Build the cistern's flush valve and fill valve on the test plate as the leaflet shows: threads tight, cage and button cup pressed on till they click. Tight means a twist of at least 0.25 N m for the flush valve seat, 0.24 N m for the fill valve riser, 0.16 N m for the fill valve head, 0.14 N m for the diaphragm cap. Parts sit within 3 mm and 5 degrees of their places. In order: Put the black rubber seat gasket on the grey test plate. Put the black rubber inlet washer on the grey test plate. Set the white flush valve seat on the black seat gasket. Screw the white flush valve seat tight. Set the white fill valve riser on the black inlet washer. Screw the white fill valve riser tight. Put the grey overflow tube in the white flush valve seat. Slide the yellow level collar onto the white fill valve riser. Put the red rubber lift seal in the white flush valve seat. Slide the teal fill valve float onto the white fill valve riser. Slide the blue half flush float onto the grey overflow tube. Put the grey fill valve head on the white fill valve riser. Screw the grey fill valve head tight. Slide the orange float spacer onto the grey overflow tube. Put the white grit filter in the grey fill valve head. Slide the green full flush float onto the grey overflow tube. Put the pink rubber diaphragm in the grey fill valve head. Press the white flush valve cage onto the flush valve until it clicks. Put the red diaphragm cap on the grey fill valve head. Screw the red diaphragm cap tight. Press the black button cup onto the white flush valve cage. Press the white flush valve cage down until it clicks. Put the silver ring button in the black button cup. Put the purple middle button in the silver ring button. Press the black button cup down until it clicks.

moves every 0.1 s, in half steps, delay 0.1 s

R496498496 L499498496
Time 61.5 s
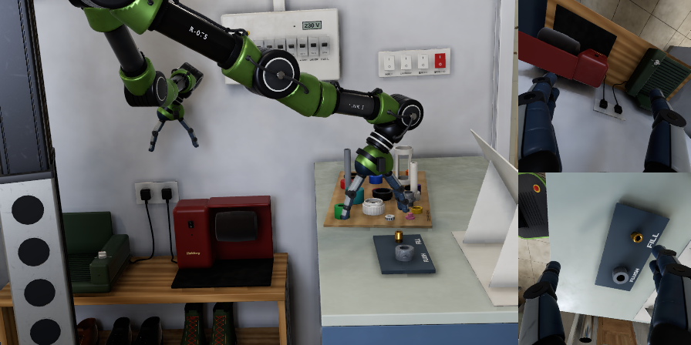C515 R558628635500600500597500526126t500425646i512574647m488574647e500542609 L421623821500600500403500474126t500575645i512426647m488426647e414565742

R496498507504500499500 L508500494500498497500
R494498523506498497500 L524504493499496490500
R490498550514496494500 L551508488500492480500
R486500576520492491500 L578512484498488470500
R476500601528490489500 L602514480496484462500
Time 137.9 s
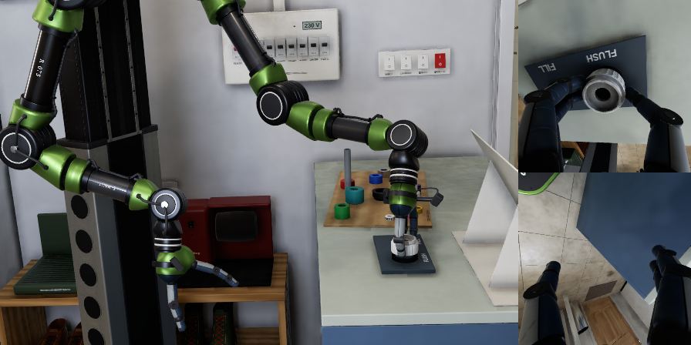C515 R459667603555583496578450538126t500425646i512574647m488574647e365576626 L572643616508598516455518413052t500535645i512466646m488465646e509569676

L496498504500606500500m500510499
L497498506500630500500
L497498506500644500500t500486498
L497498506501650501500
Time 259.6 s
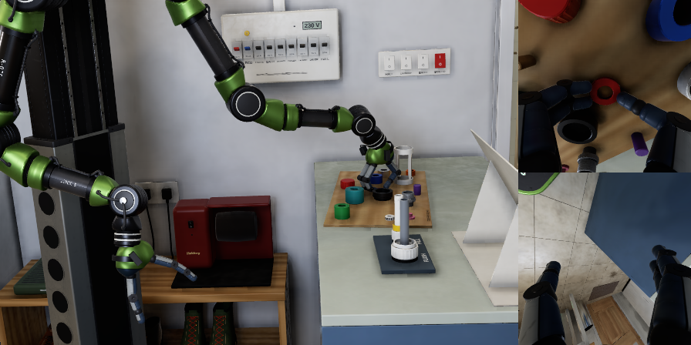C515 R435667615555583496578450538126t500425646i512574647m488574647e341576637 L582652751498600499589502545029t500523629i512476630m488477631e484575728

L497492500t500497499i500504499m500504499
L497490500t500496499
L497480500t500495498i500504499
L497466500i500504499m500504499
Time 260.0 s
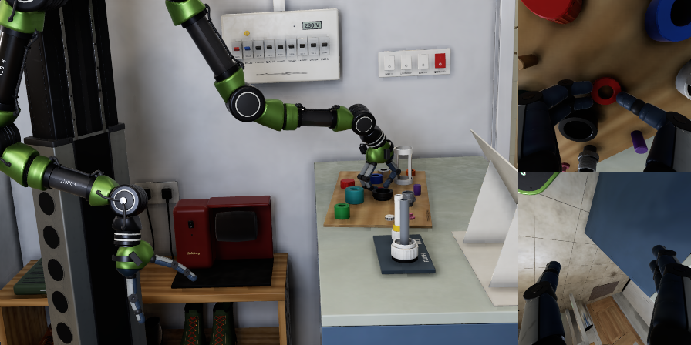C515 R435667615555583496578450538126t500425646i512574647m488574647e341576637 L582651751498600499589502545029t500523629i512477630m488478631e484576728

L497444489501504499500m500505498
L494422472500508500500
L493408442500512500500
L488406412499516499500
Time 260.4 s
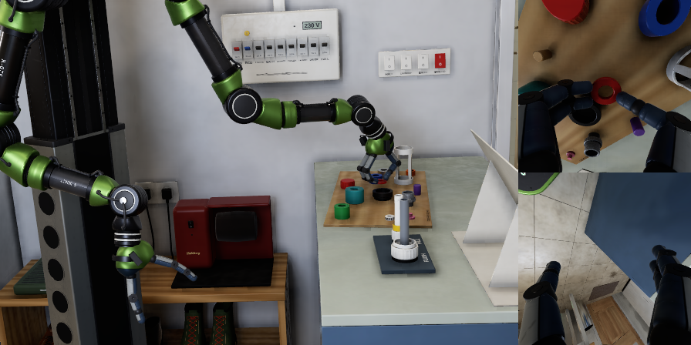C515 R435667615555583496578450538126t500425646i512574647m488574647e341576637 L581639746499600499591502542029t500524629i512477631m488478631e481577727

L485416387500520500500
L484426371500522500500
L484438363500524500500
L484444360499526499500
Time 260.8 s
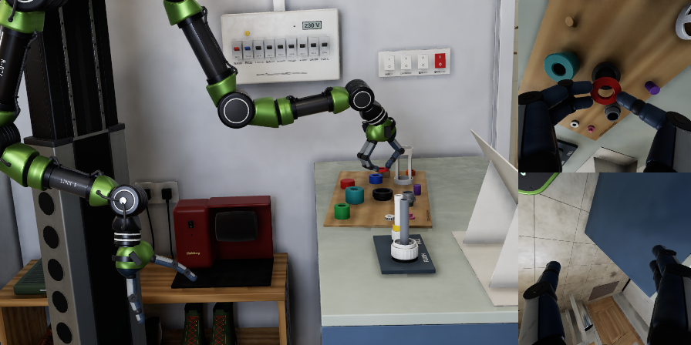C515 R435667615555583496578450538126t500425646i512574647m488574647e341576637 L580629729499600500595501532029t500524629i512477631m488478631e477579721

L485450359499528499500
L484454357499528499500
L485456356500528500500
L487458354500528500500
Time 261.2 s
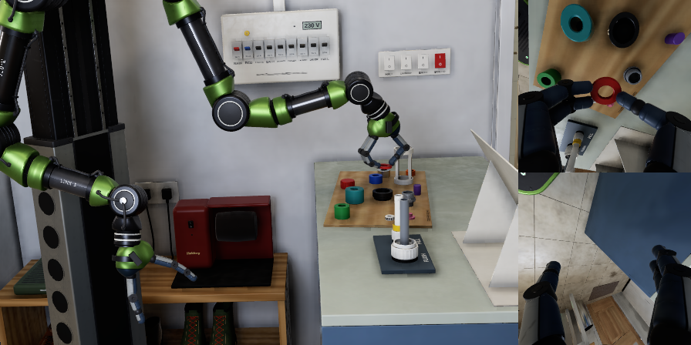C515 R435667615555583496578450538126t500425646i512574647m488574647e341576637 L577621704500600500599500516029t500524629i512477631m488478631e476579716

L487458354500528500500
L487460354497528500500
L487460354497528500500
L488460353499526499500
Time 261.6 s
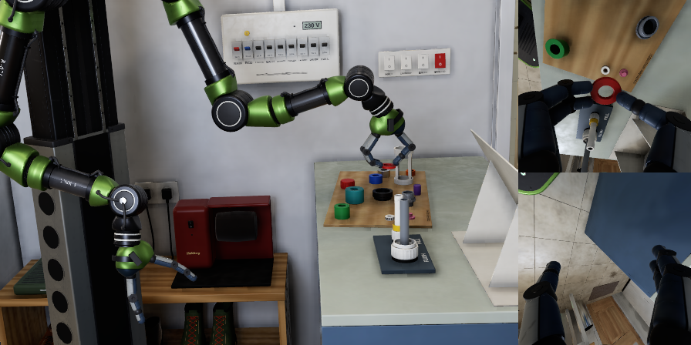C515 R435667615555583496578450538126t500425646i512574647m488574647e341576637 L576616684500600500600500503029t500524629i512477631m488478631e478578709

L487464352500524500500
L487464352500522500500
L488466353500520500500
L488466353499518499500
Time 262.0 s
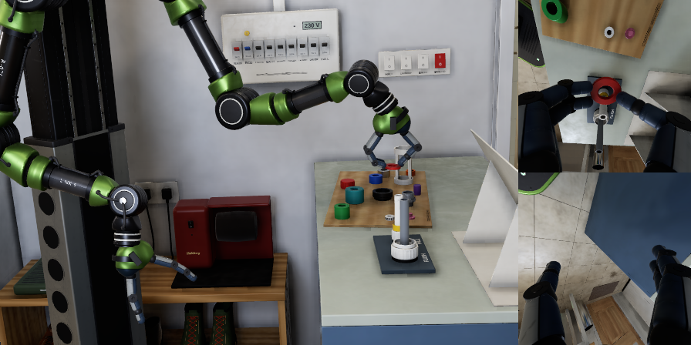C515 R435667615555583496578450538126t500425646i512574647m488574647e341576637 L574610661500600501599500490029t500524629i512477631m488478631e482575701

L488468353
L490472352
L490476352
L490480352
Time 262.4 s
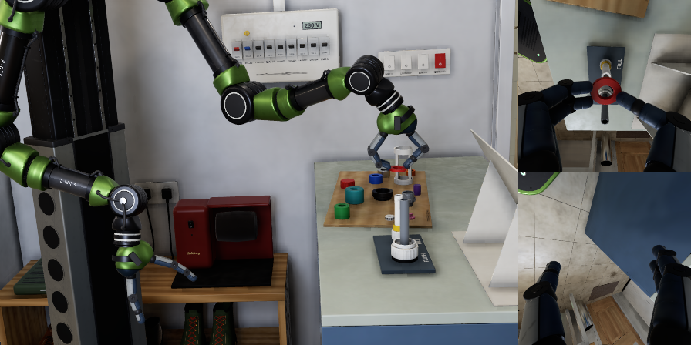C515 R435667615555583496578450538126t500425646i512574647m488574647e341576637 L573606637500600500599500485029t500524629i512477631m488478631e487568689

L490492357
L491508373
L493526402
L494538438
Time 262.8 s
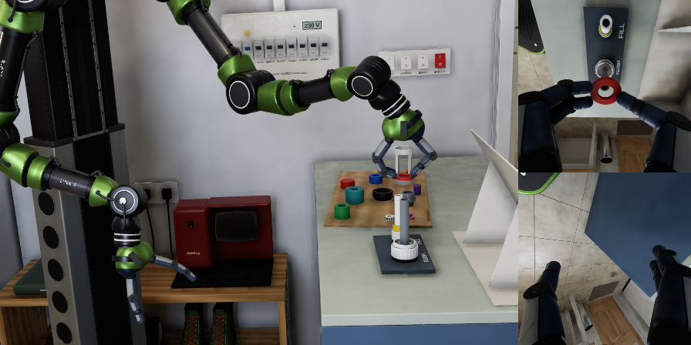C515 R435667614555583496578450538126t500425646i512574647m488574647e341576637 L572607615500600501599500485029t500524629i512477631m488478631e491560677

L496536467
L499524487
hold
hold
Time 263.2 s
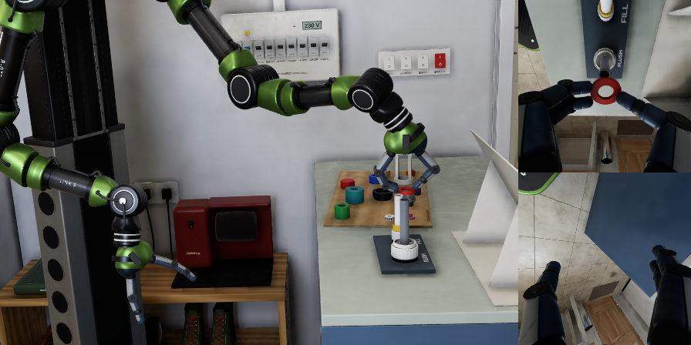C515 R435667615555583496578450538126t500425646i512574647m488574647e341576637 L572611612500600500599500485029t500524629i512477631m488478631e492558675

L499500501
L499500501500502500500
hold
hold
hold
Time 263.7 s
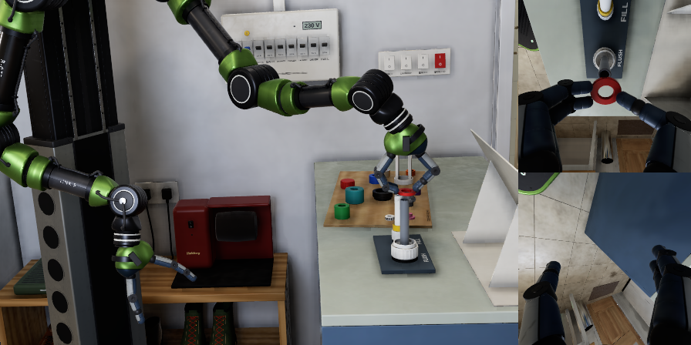C515 R435667614555583496578450538126t500425646i512574647m488574647e341576637 L572612612500600500599500484029t500524629i512477631m488478631e492558675

L497504514499500496500
L497512525499500493500
L496522530497500492500
L496528524
L496530516499500496500
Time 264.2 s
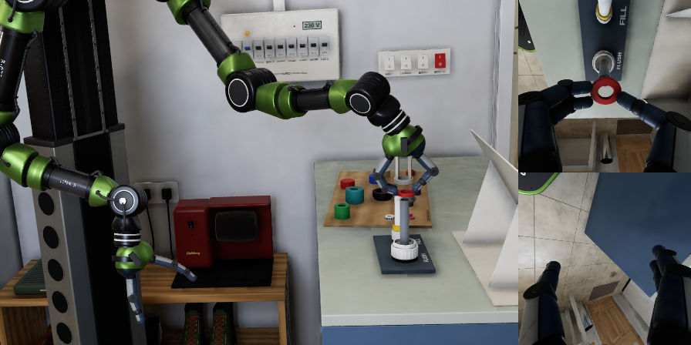C515 R435667614555583496578450538126t500425646i512574647m488574647e341576637 L572614615504600499599496484029t500524629i512477631m488478631e489562678

L497532508
L499542504
L499556501
L499568501
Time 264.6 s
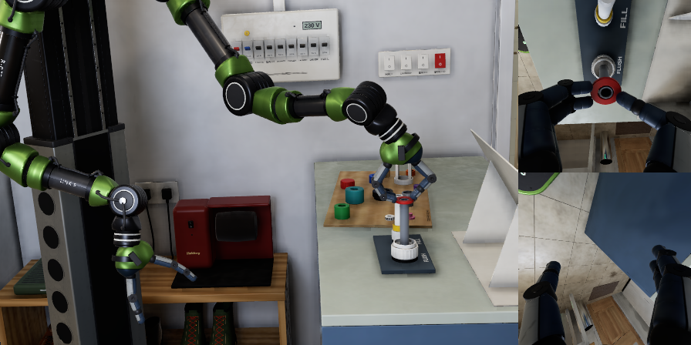C515 R435667614555583496578450538126t500425646i512574647m488574647e341576637 L572620616505600499599495484029t500524629i512477631m488478631e489562679

L499576501
L499574501
L499568501
L499552501
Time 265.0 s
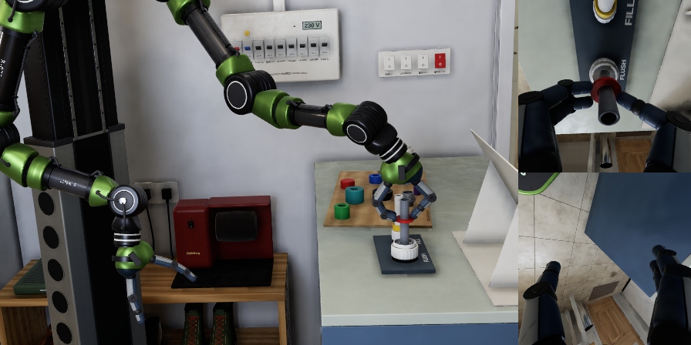C515 R435667614555583496578450538126t500425646i512574647m488574647e341576637 L572631616505600499599495484029t500524629i512477631m488478631e490561677

L497538503
L497522503
hold
hold
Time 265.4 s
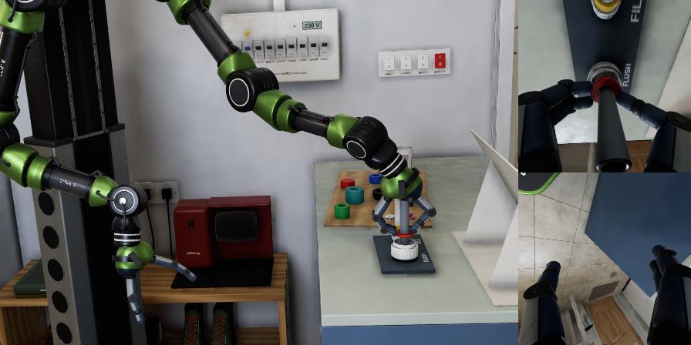C515 R435667614555583496578450538126t500425646i512574647m488574647e341576637 L572638616505600499599495484029t500524629i512477631m488478631e491560677

L499500501
hold
hold
Lt500494498m500504499
Lt500500504i500501502m500500502
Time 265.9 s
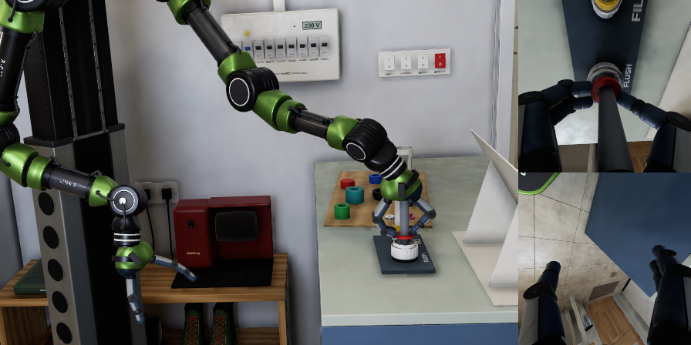C515 R435667614555583496578450538126t500425646i512574647m488574647e341576637 L572638616505600499599495484029t500524629i512477631m488478631e491560677

Lt500518516i500482515m500481515
Lt500540518i500461517m500460517
Lt500548512i500453512m500452512
Lt500535502m500466502
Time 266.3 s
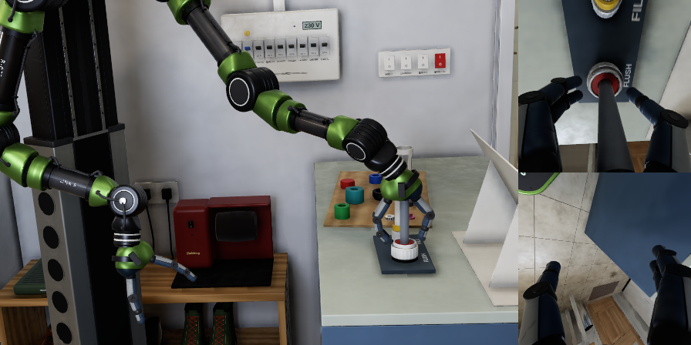C515 R435667614555583496578450538126t500425646i512574647m488574647e341576637 L572638616505600499599495484096t500557648i512444648m488444649e491560677

hold
Lt500506498i500494498m500494498
Li500497499
L499494501t500496500i500503500m500504500
L499482501t500488500i500512500m500512500
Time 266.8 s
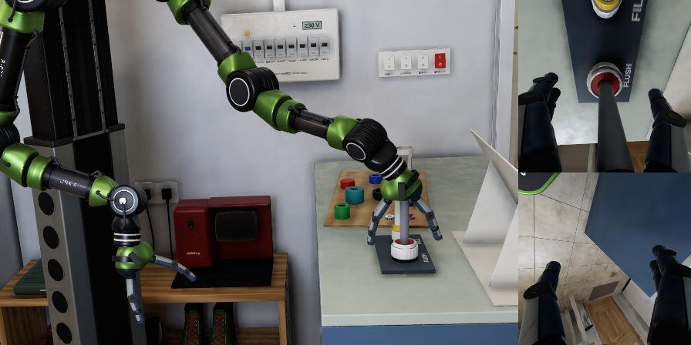C515 R435667614555583496578450538126t500425646i512574647m488574647e341576637 L572638616505600499599495484126t500575646i512427646m488427646e491560677

L499462501m500512500
L499432501t500489499i500511499m500511499
L499406501501500501500t500489500i500511500m500511500
L497390503500498503500t500489500i500512500m500512500
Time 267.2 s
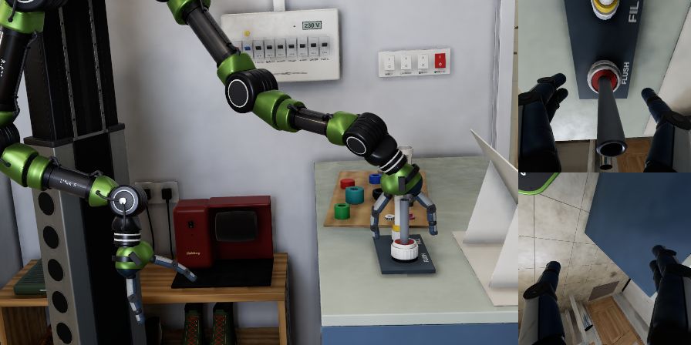C515 R435667614555583496578450538126t500425646i512574647m488574647e341576637 L572632616505600499599495484103t500561646i512441647m488441647e489562678

L497386506500496503500t500488500i500512500m500512500
L496400521500494503500t500489500i500512500m500512500
L495418542500490503500t500499500i500501500m500501500
L492440576500486503500t500490500i500508500m500508500
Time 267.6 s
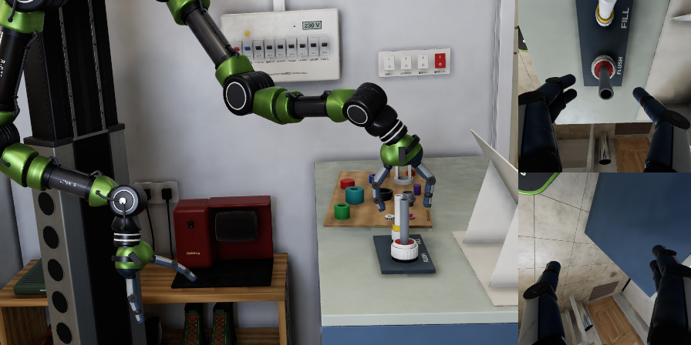C515 R435667614555583496578450538126t500425646i512574647m488574647e341576637 L572615617504600499599496486075t500547646i512455647m488455647e488563680

L488456606500480503500t500497500i500503500m500503500
L484474630500476503500t500496500i500504500m500504500
L482486643500474503500t500491499i500507500m500507500
L482496646500472503500t500480496i500516498m500516498
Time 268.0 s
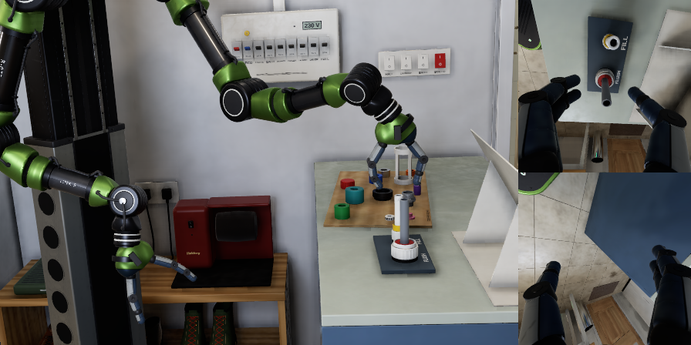C515 R435667615555583496578450538126t500425646i512574647m488574647e341576637 L570608636503600499600497499066t500542646i512459647m488459647e484570689

L482502649501470501500t500501500i500500499m500499500
L482508649503468503500t500507501i500495500m500495500
L482512649503468503500
L482514646501468504500
